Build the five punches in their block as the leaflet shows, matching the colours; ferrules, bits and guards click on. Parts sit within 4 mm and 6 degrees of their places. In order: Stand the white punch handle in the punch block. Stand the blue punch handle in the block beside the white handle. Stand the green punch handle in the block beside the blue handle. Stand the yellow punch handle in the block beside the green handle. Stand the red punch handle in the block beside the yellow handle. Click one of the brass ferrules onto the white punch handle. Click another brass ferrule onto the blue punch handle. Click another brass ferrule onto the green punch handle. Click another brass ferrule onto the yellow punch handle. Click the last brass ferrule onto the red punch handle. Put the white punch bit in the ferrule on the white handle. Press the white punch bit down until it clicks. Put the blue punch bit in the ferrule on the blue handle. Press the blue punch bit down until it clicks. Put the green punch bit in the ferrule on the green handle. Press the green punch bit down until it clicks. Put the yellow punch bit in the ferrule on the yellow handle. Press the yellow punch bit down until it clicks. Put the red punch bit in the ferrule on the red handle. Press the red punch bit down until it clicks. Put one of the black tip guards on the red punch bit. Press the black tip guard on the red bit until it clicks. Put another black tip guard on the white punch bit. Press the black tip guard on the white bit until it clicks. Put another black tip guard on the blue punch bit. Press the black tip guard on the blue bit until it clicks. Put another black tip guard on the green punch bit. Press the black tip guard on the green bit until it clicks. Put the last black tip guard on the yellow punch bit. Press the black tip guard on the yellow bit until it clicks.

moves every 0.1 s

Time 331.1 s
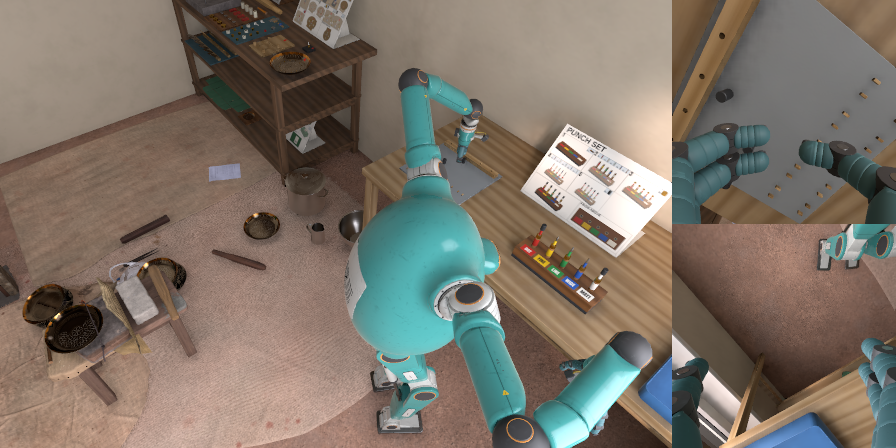C549 R646766352501600501493499600126t500425646i512574647m488574647e584714310 L627801605502600505465505406022t500520629i512481631m488481631e566703580

L474509547
L480515536501500500500
L487522523
L494520511
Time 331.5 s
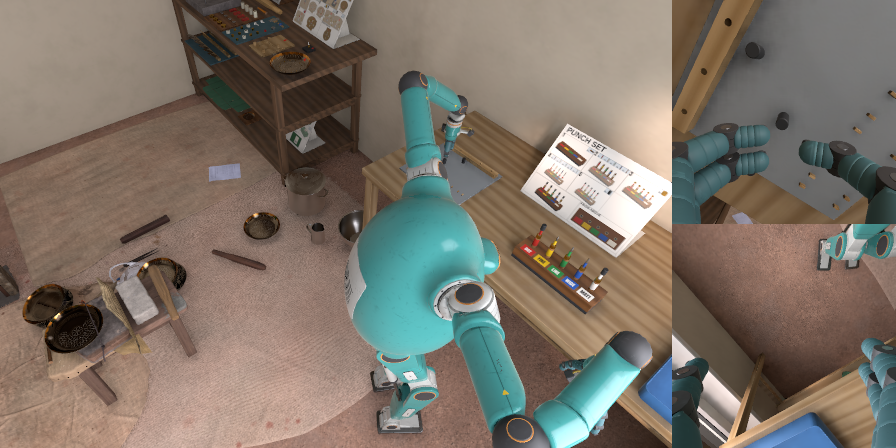C549 R646766352501600501493499600126t500425646i512574647m488574647e584714310 L619809619502600505465506406022t500520629i512481631m488481631e567706581

L498514503
L500507500
hold
hold
hold
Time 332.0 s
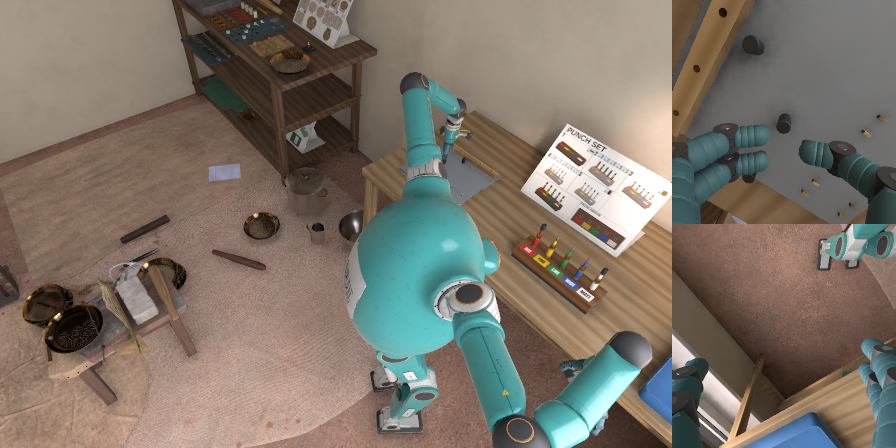C549 R646766352501600501493499600126t500425646i512574647m488574647e584714310 L619812620502600506465506406022t500520629i512481631m488481631e568708582

L500506500
L500514500500499500500
L500520500
L500521500
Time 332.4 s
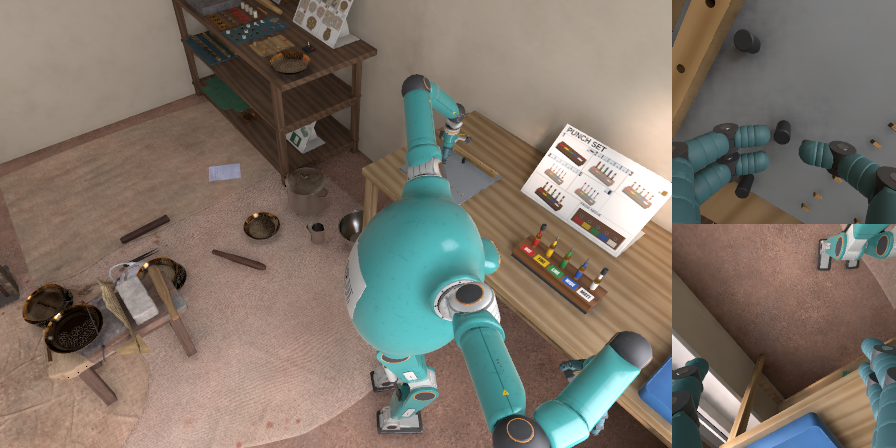C549 R646766352501600501493499600126t500425646i512574647m488574647e584714310 L619817620502600506466506406022t500520629i512481631m488481631e570711583

L500517500
L500510500
L500504500
L500501500
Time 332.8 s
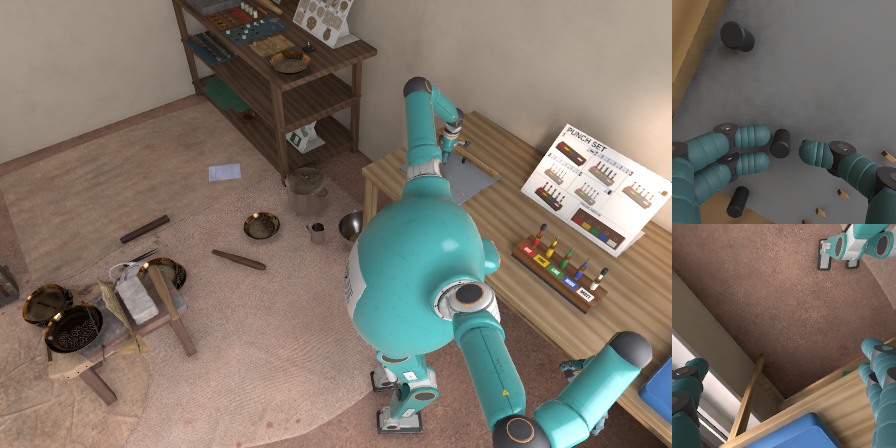C549 R646766352501600501493499600126t500425646i512574647m488574647e584714310 L619822620502600506466506406022t500520629i512481631m488481631e571713584

hold
Lt500495500i500504500m500505500
Lt500494500i500505500
Li500505500m500505500
Lt500497500i500505500m500505500
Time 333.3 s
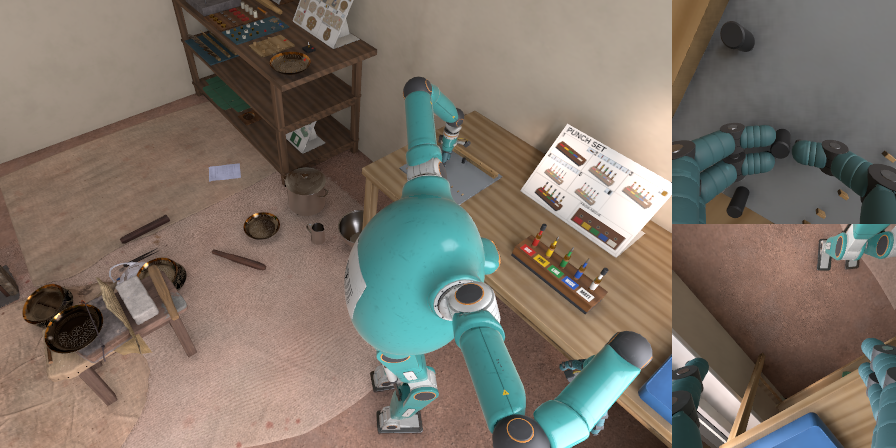C549 R646766352501600501493499600126t500425646i512574647m488574647e584714310 L619822620502600506466506406011t500514629i512486631m488486631e571713584

Lt500498500i500505500m500505500
Lt500497500i500505500m500505500
Lt500501500i500505500m500506500
Lt500500499i500501499m500501499
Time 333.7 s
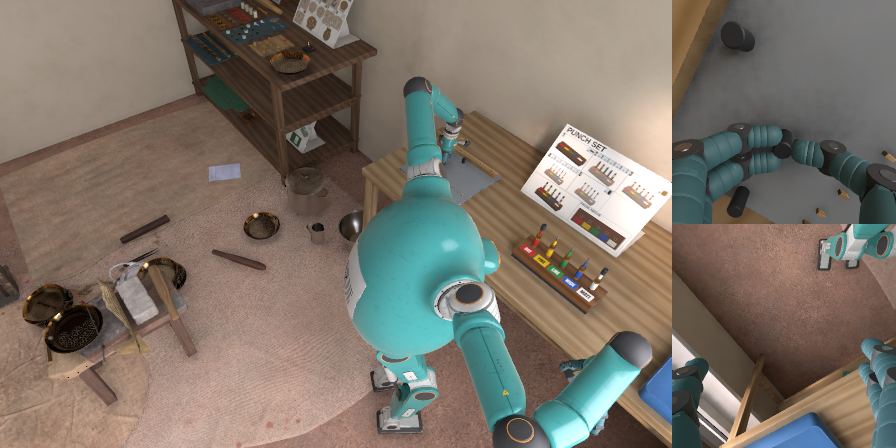C549 R646766352501600501493499600126t500425646i512574647m488574647e584714310 L619822620502600506466506406006t500514630i512490631m488490632e571713584

Lt500497497i500502497m500502497
Lt500493496i500503497m500503497
L500500500t500493496i500504497m500504497
L500497500i500505498m500505498
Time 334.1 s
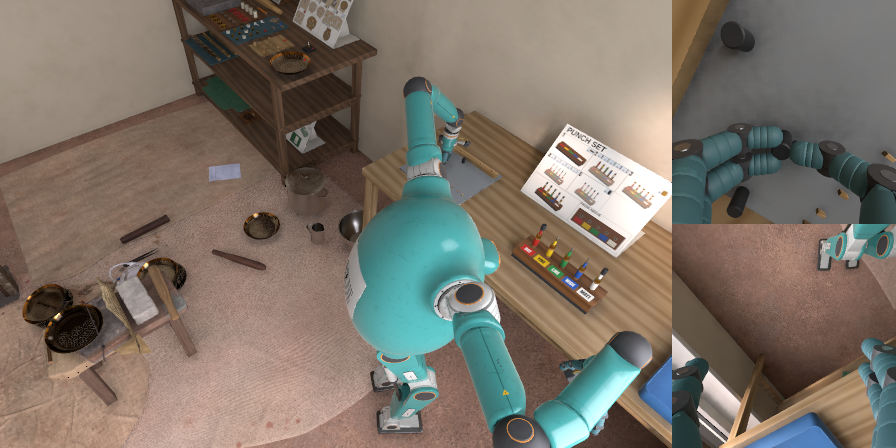C549 R646766352501600501493499600126t500425646i512574647m488574647e584714310 L619822620502600506466506406004t500512628i512491630m488491630e571713584

L500492500t500494498
L500486500
L500483500
L500483500t500494497
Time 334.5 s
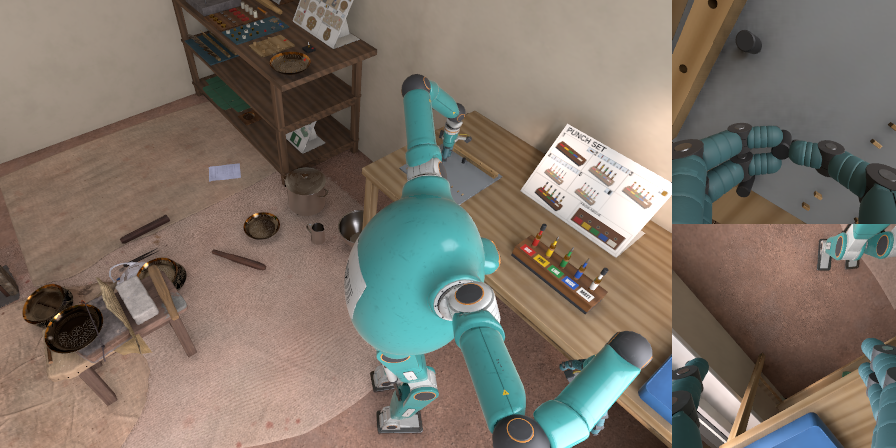C549 R646766352501600501493499600126t500425646i512574647m488574647e584714310 L619815620502600506466506406004t500512629i512491630m488491630e570711583

L500486499
L500491500
hold
hold
hold
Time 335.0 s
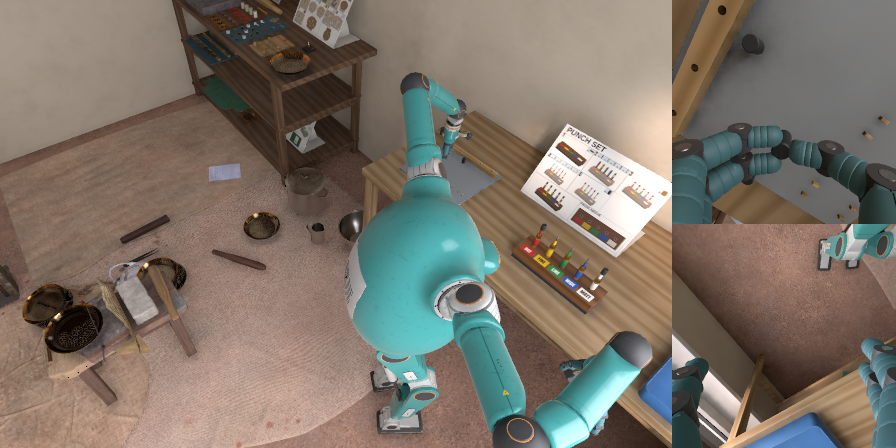C549 R646766352501600501493499600126t500425646i512574647m488574647e584714310 L619812620502600506466506406004t500512629i512491630m488491630e568708582

L505496492
L510491483
L514486473
L519484465
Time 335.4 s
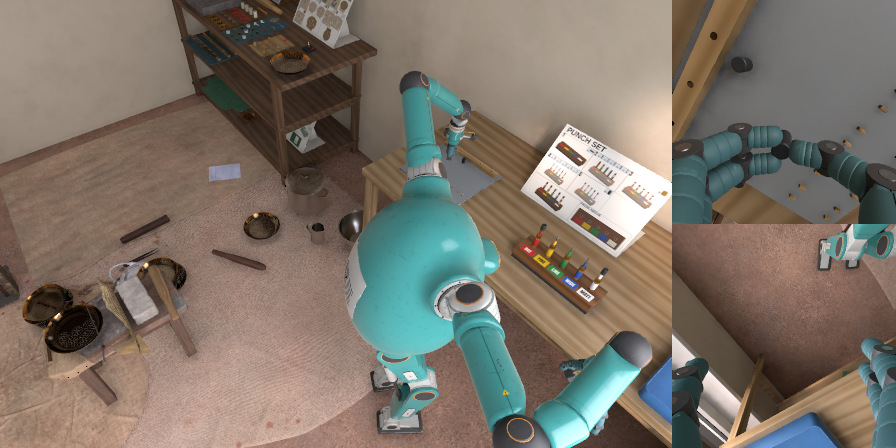C549 R646766352501600501493499600126t500425646i512574647m488574647e584714310 L623809613502600506466506406004t500512629i512491630m488491630e567706581

L522483460499500499500
L523483458
L523483457
L524482457
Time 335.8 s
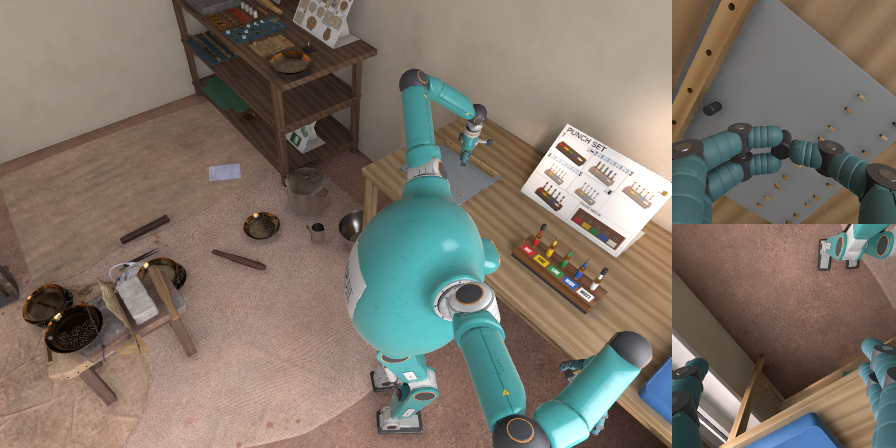C549 R646766352500600501493499600126t500425646i512574647m488574647e584714310 L632801594503600506466506406004t500512629i512491630m488491630e567704580

L524482457
L523483457500501500500
L523483457
L524483457
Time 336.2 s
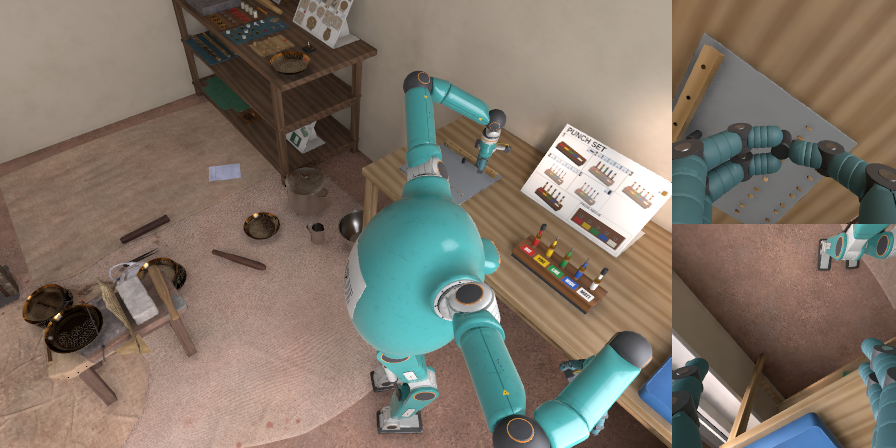C549 R646766352500600501493499600126t500425646i512574647m488574647e584714310 L641794577503600506465507406004t500512629i512491630m488491630e571708582

L524483457
L524483457499500499500
L524482456e531519504
L523482457
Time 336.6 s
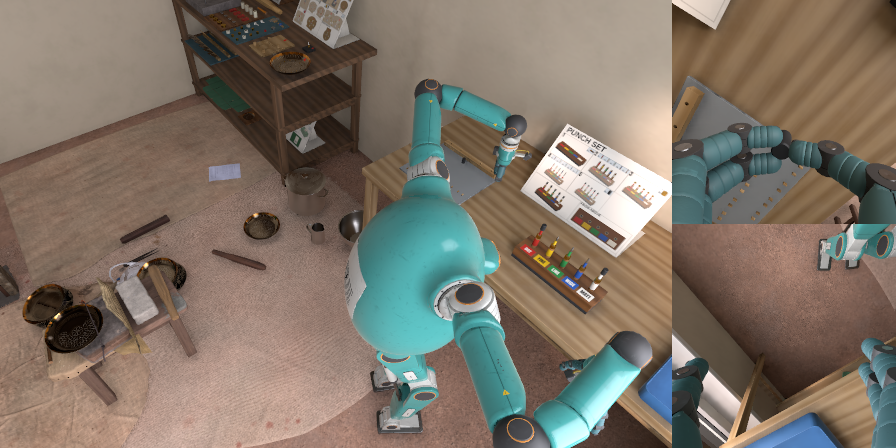C549 R646766352500600501493499600126t500425646i512574647m488574647e584714310 L653785556504600506465507406004t500512629i512491630m488491630e583717585

L524483457
L524485457
L524485456
L524487456
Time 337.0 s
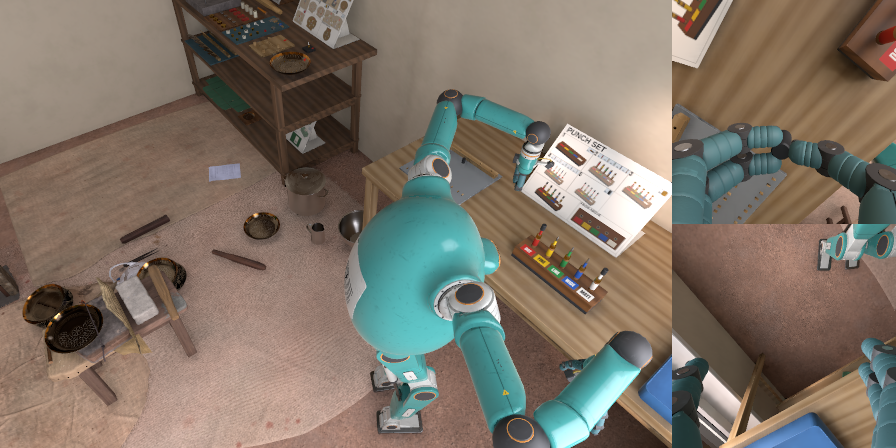C549 R646766352501600501493499600126t500425646i512574647m488574647e584714310 L662778539504600506465507407004t500512629i512491630m488491630e603725582

L525491455
L525495454500501499500
L524498455
L525500455
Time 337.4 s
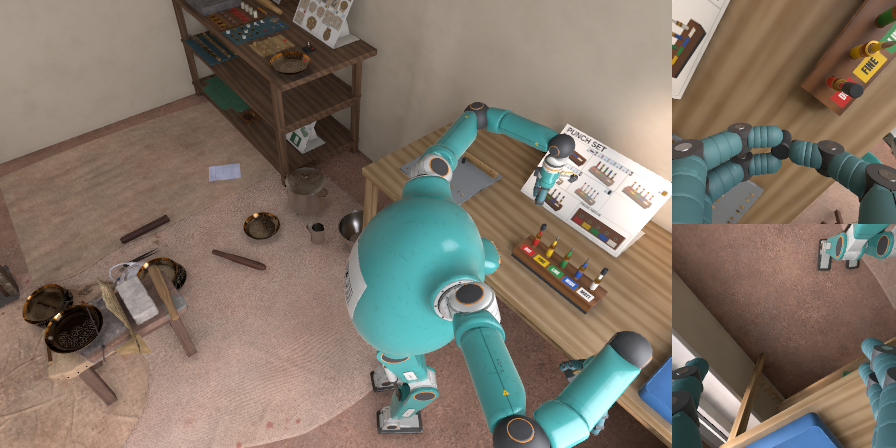C549 R646766352500600501493499600126t500425646i512574647m488574647e584714310 L674775517505600506464507407004t500512629i512491630m488491630e624730570

L525501454e539501466
L525500454e533491465
L525500454e531491462
L525499454499501499500
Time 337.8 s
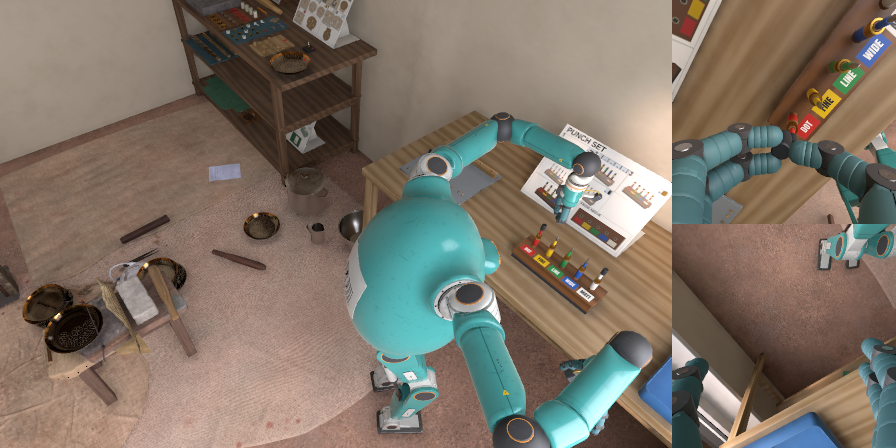C549 R646766352501600501493499600126t500425646i512574647m488574647e584714310 L685774496505600506465508407004t500512629i512491630m488491630e640728554

L525501454
L525500455
L525501455
L524502456
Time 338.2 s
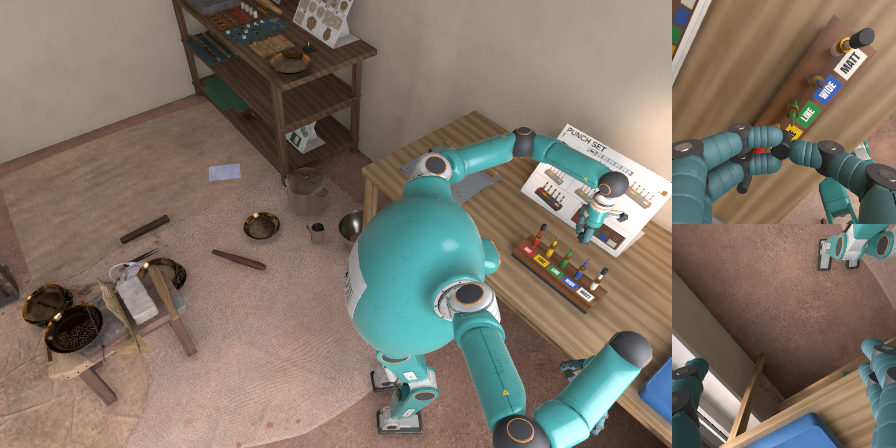C549 R646766352500600501493499600126t500425646i512574647m488574647e584714310 L695775475505600506464507407004t500512629i512491630m488491630e651729534

L518509467
L511516479
L505516491
L502511498
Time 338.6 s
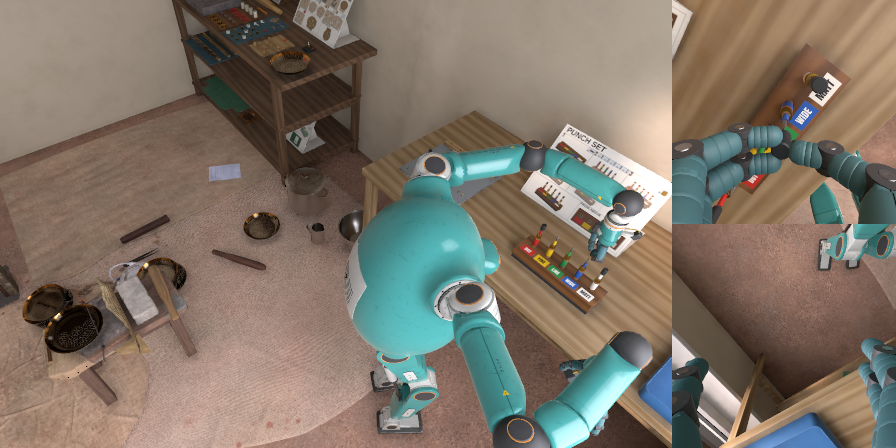C549 R646766352500600501493499600126t500425646i512574647m488574647e584714310 L701780465505600506464507407004t500512629i512491630m488491630e654731522

L500506500500500499500
hold
L500500500
hold
hold
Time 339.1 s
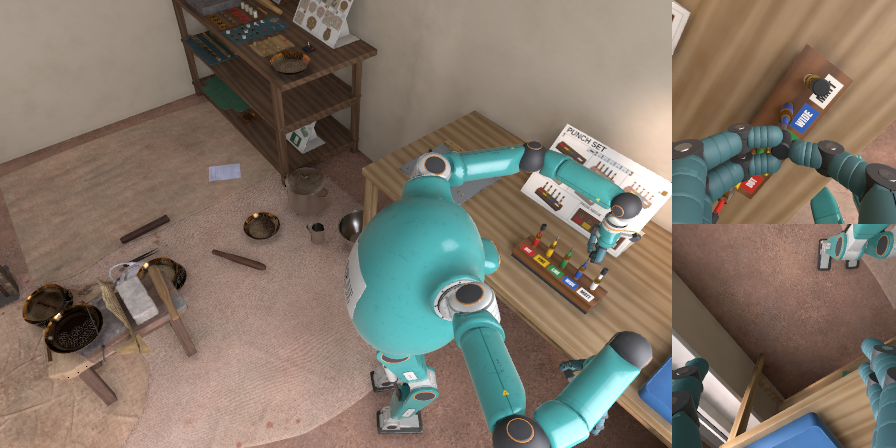C549 R646766352501600501493499600126t500425646i512574647m488574647e584714310 L701782465506600506464508407004t500512629i512491630m488491630e654732522

L500502501
L500505502
L500506502501500501500
L500505501
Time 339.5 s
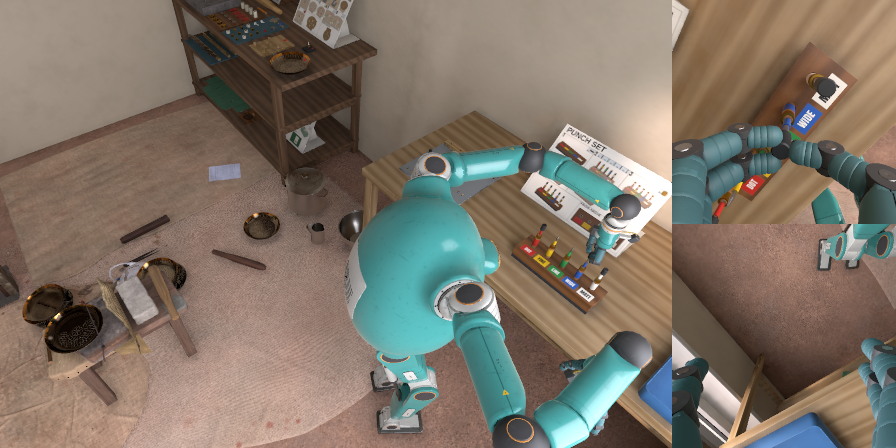C549 R646766352501600501493499600126t500425646i512574647m488574647e584714310 L701784466505600507464508407004t500512629i512491630m488491630e654733523

L500505499500500500500
L500506499
L499506500
L500500500
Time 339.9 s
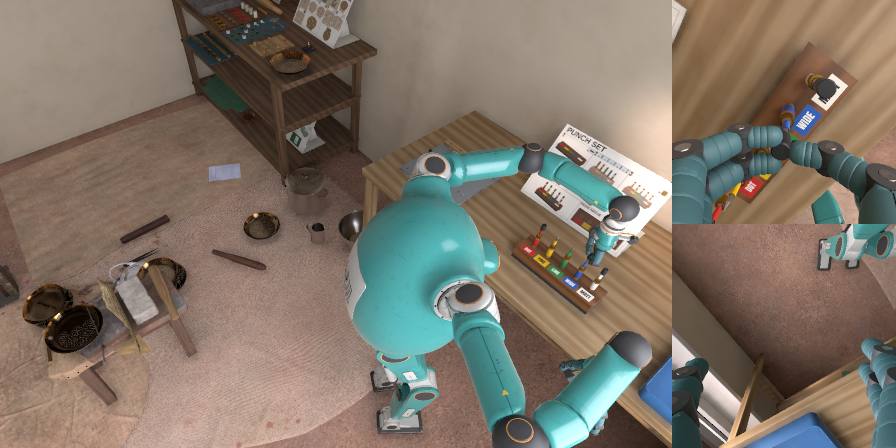C549 R646766352501600501493499600126t500425646i512574647m488574647e584714310 L701785465505600506464508407004t500512628i512491630m488491630e654733523

hold
hold
Li500506497
hold
hold
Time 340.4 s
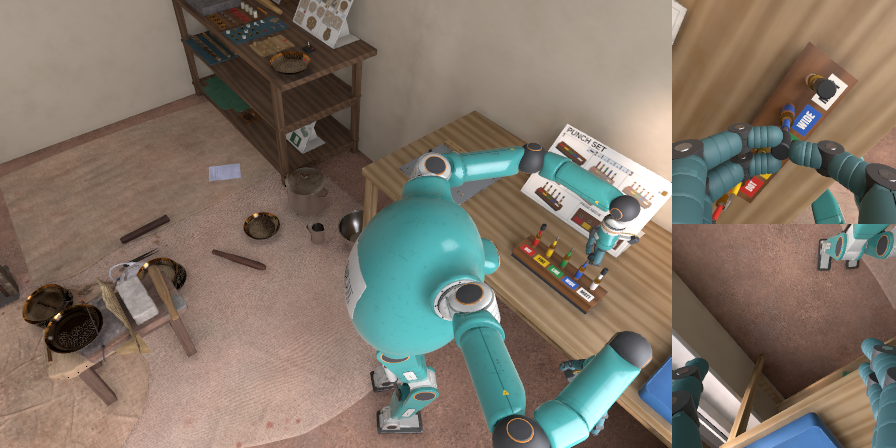C549 R646766352501600501493499600126t500425646i512574647m488574647e584714310 L701785465505600506464508407004t500512629i512491630m488491630e654733522

L499497501
L499494500
L500493500
L500496500
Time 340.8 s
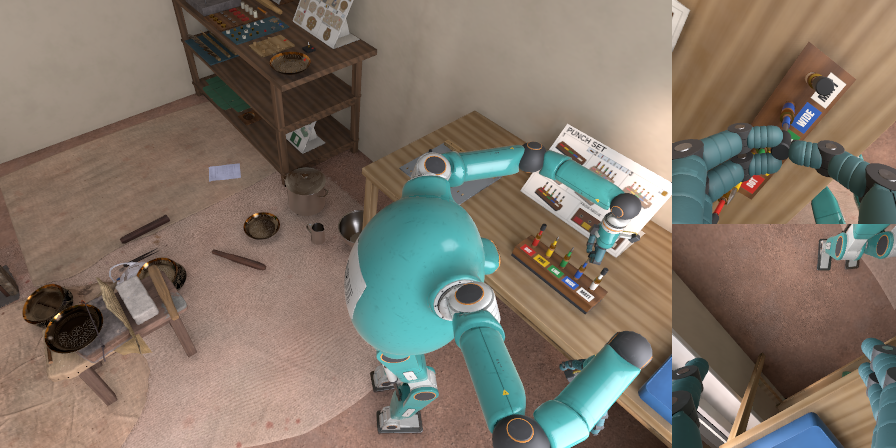C549 R646766352501600501493499600126t500425646i512574647m488574647e584714310 L701782465505600506464508407004t500512629i512491630m488491630e654732523

L500498500
hold
L500500500499500499500
L500500500
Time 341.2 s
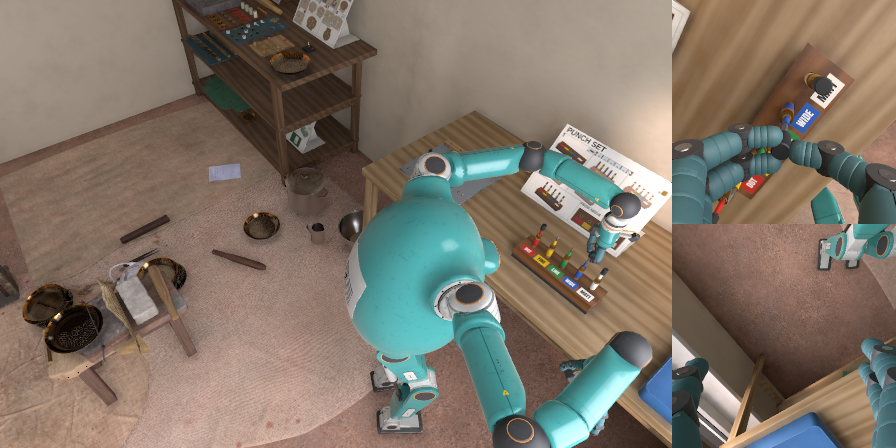C549 R646766352501600501493499600126t500425646i512574647m488574647e584714310 L701782465506600506464507407004t500512629i512491630m488491630e654732523

L500500500500500500500
hold
hold
L500502500
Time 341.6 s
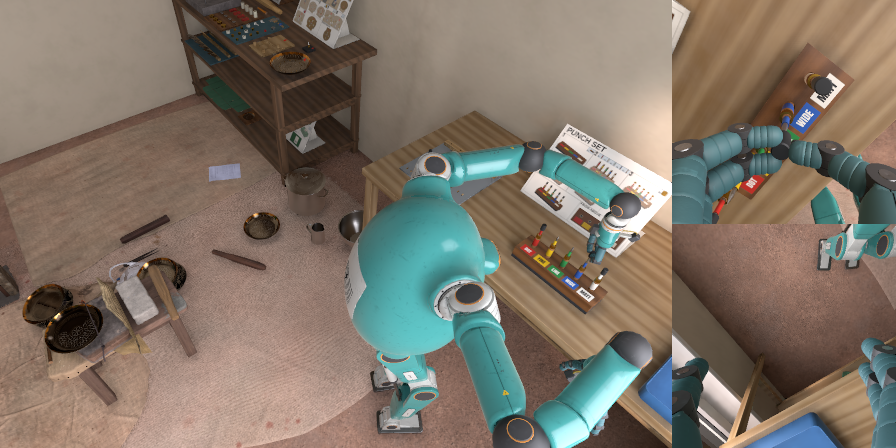C549 R646766352501600501493499600126t500425646i512574647m488574647e584714310 L701782465506600506464507407004t500512629i512491630m488491630e654732523

L500505500
L500506500
L500506500
L500506500
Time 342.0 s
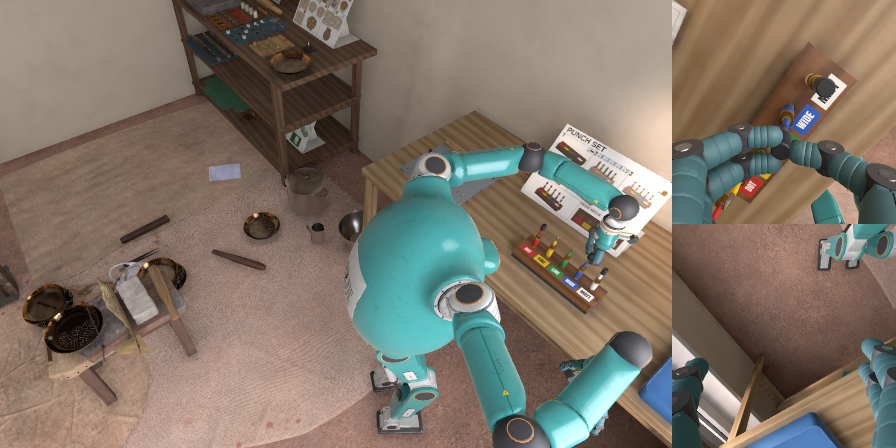C549 R646766352501600501493499600126t500425646i512574647m488574647e584714310 L701785465506600506464508407004t500512629i512491630m488491630e654733523

L500506500
L500506500
L500506500
L500505500
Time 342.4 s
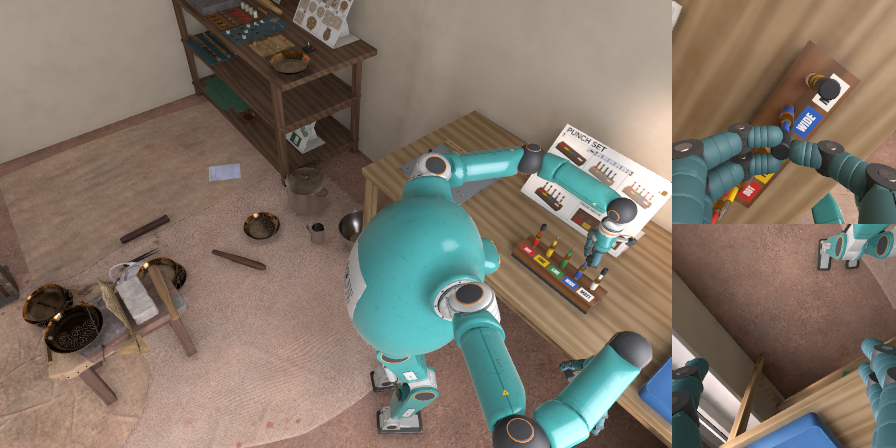C549 R646766352501600501493499600126t500425646i512574647m488574647e584714310 L701787465506600506464507407004t500512629i512491630m488491630e654734523

L500505499
L500506500
L500506500
L500500500
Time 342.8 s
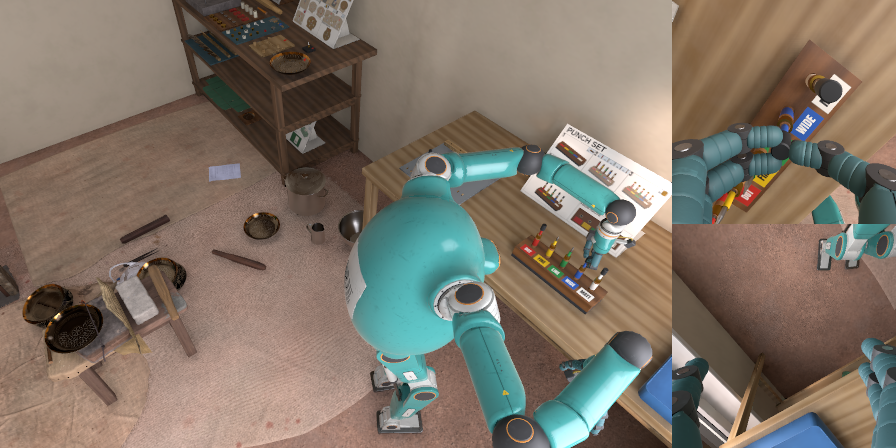C549 R646766352501600501493499600126t500425646i512574647m488574647e584714310 L701789465506600506464507407004t500512629i512491630m488491630e654735523

hold
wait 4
Lt500495498
Lt500498499i500503498m500502499
Lt500501500i500499500m500499500
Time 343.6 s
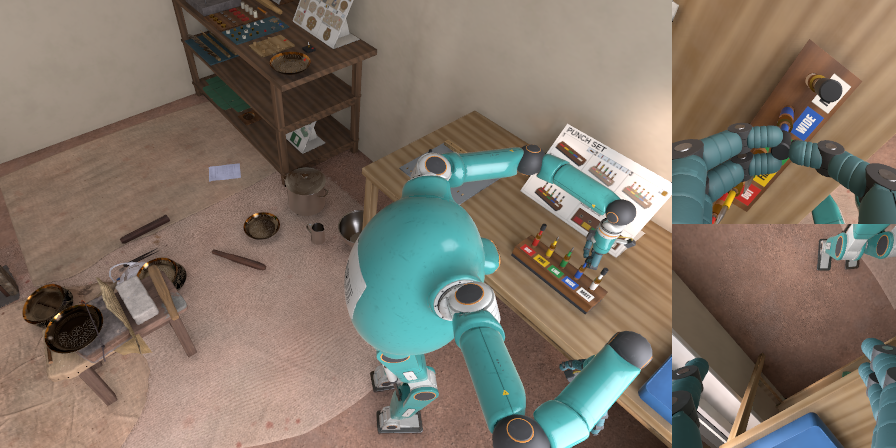C549 R646766352501600501493499600126t500425646i512574647m488574647e584714310 L701789465506600506464507407004t500512629i512491630m488491630e654735523

Lt500502500i500498500m500498500
Lt500503500i500497500m500497500
Li500497500m500497500
Lt500502500
Lt500501500i500498500m500498500
Lm500498500
L500497500
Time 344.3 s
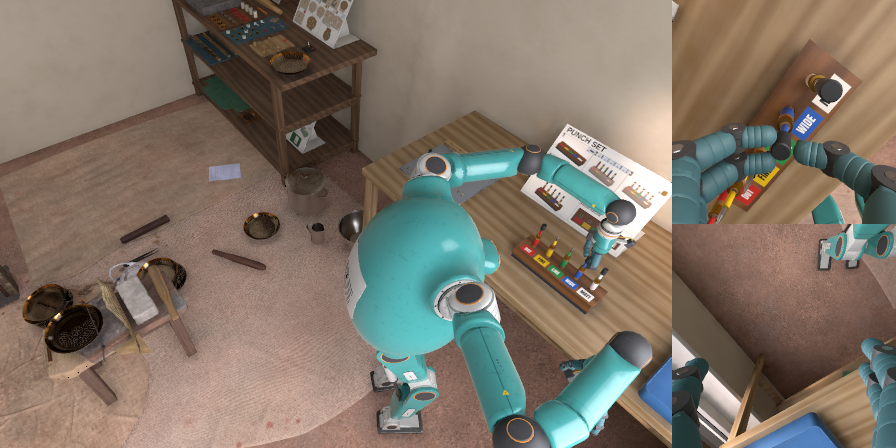C549 R646766352501600501493499600126t500425646i512574647m488574647e584714310 L701789465506600506464507407012t500516629i512486630m488486630e654735523

L500492500
L498490501t500500501
L494492503500500502500t500499501i500501500m500501500
L494494504t500495500i500505500m500505500
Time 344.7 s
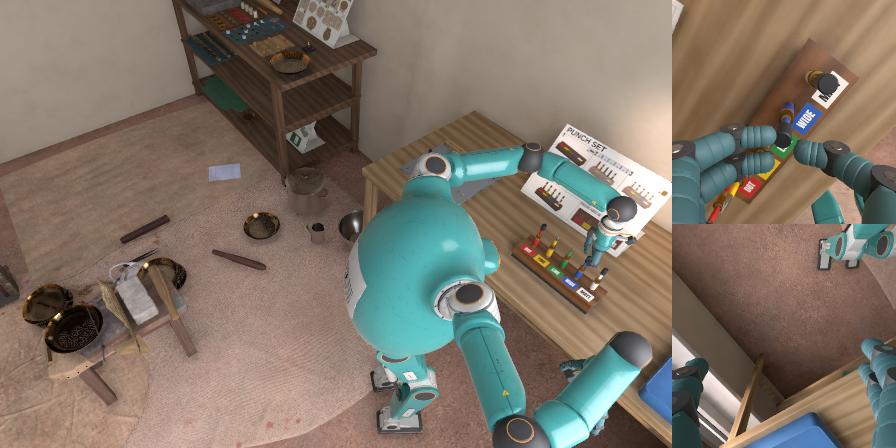C549 R646766352501600501493499600126t500425646i512574647m488574647e584714310 L699785466505600506464507407013t500516630i512486630m488486631e654734524

L498497502499500503500t500495500
L500500500t500495500i500505500m500505500
L500503499t500496500i500505500m500505500
L500507500t500496500i500505500m500505500
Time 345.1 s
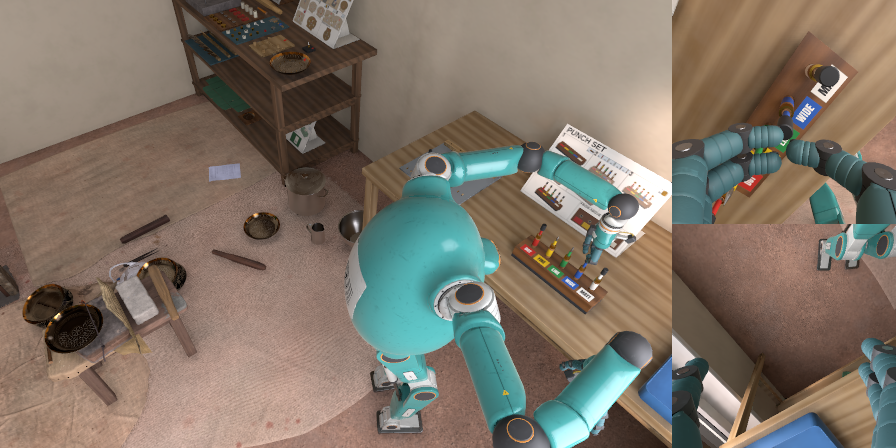C549 R646766352501600501493499600126t500425646i512574647m488574647e584714310 L699785466502600505463505407001t500510630i512492631m488492631e654734524

L500512501t500496500i500504500m500504500
L500513500t500500499i500501500m500501500
L499518501t500498499i500503499m500503498
L500518501t500496498i500504499m500505497
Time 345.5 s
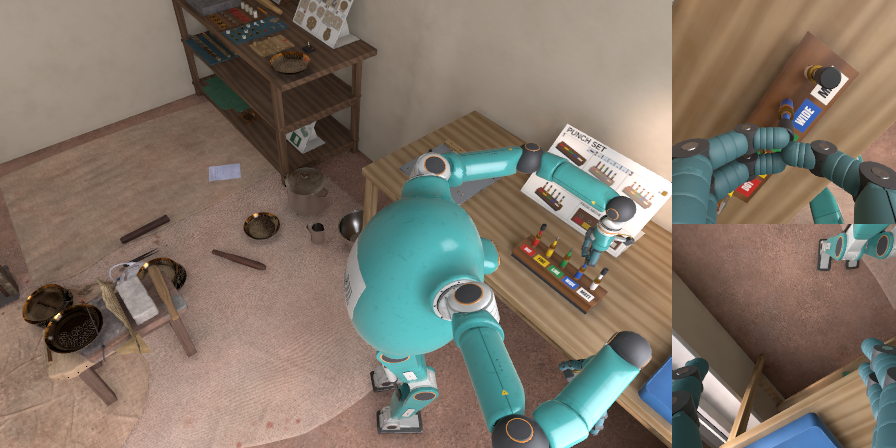C549 R646766352501600501493499600126t500425646i512574647m488574647e584714310 L699787466503600504463505407000t500506626i512496627m488495630e654735524

L500517502t500494498i500505499m500506496
L500508502
L500496503t500496500i500504501m500504498
L500491502
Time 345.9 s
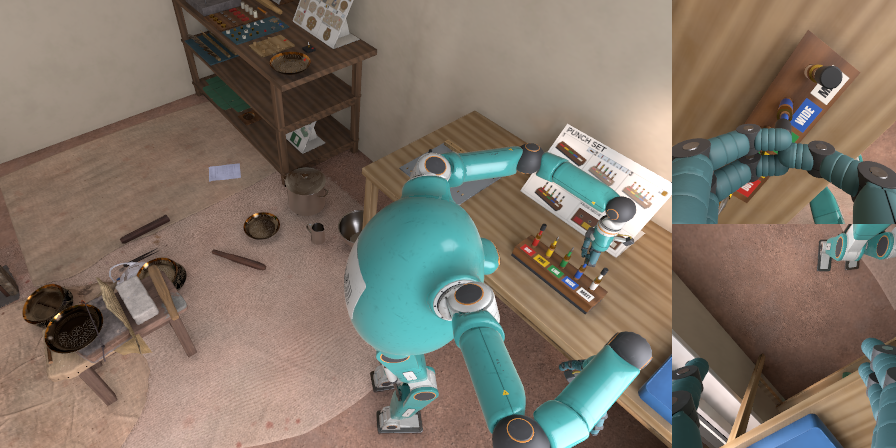C549 R646767352500600501493499600126t500425646i512574647m488574647e584714310 L699787466502600505463505407000t500504626i512497627m488497629e654735524

hold
L499496500t500496499i500504499m500504498
hold
Lt500496498
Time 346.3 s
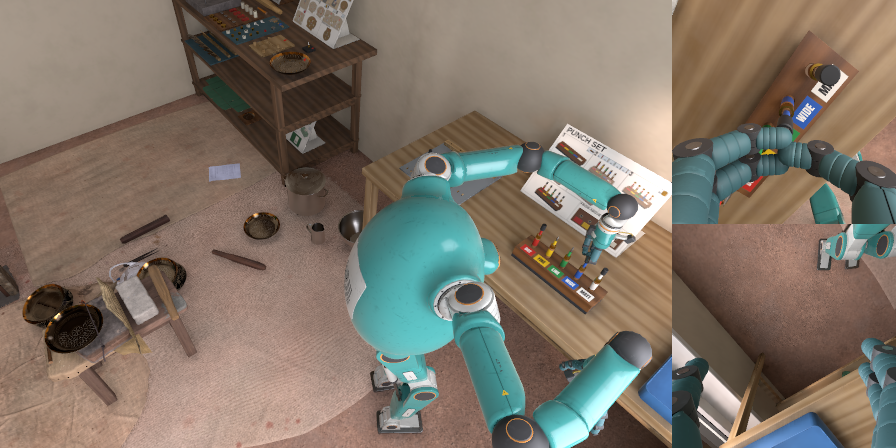C549 R646766352501600501493499600126t500425646i512574647m488574647e583714310 L699785466502600505463505407000t500504627i512497629m488497629e654734524

L500496502t500498499i500502499m500502498
L498488505t500506501i500494501m500494500
L494487517500501500500t500514504i500486502m500487501
L488496533t500515504i500485502m500486501
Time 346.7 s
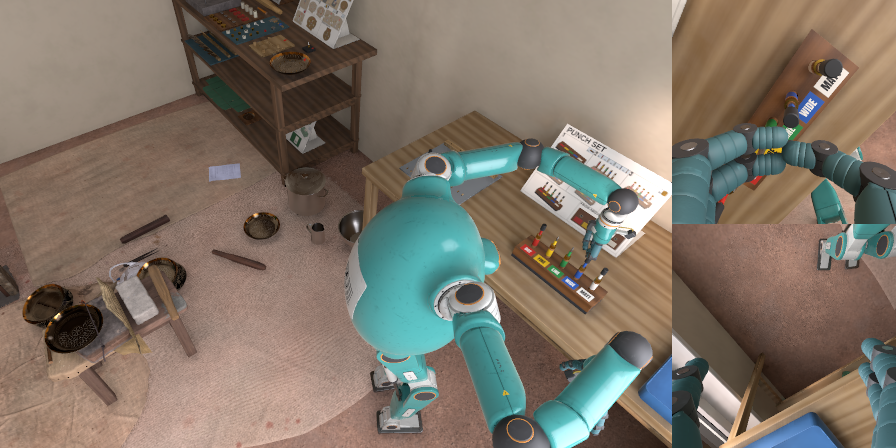C549 R646766352501600501493499600126t500425646i512574647m488574647e584714310 L698781470502600505463506407001t500510628i512492630m488492630e653732528

L484503544t500510501
L483505548500501500500i500495500
L482506550
L482507550500501501500
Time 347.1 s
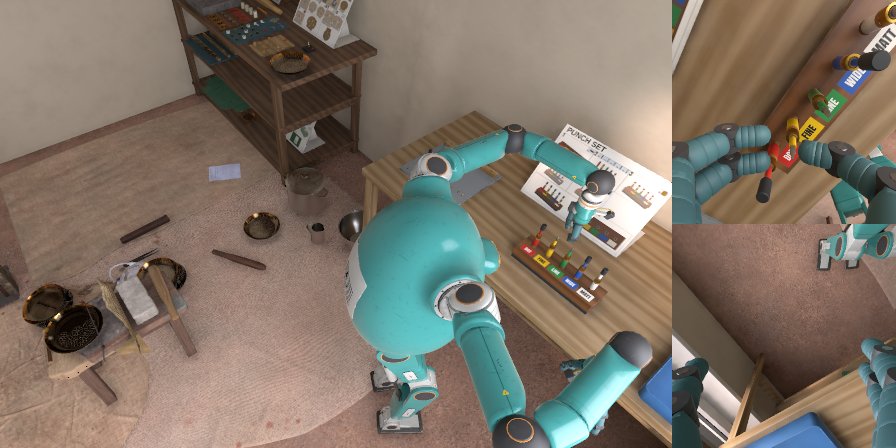C549 R646766352501600501493499600126t500425646i512574647m488574647e584714310 L690783491503600505462506408020t500520629i512482631m488482631e644733548

L483506548500501501500
L483506549501501501500
L482507550
L482506549500501500500
